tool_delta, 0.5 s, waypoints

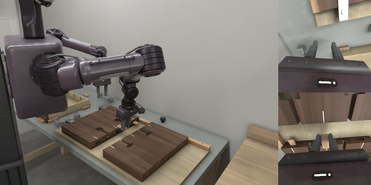R -55 564 982, -11 99 9, -63 0 -77, 23. L -231 542 1363, 0 100 -1, -83 -1 -56, 40. Base. Camera 630, 1 35 93, 100 -3 0

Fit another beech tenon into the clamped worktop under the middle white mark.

R501500500500500500491 L303497540501500496500 B500500500
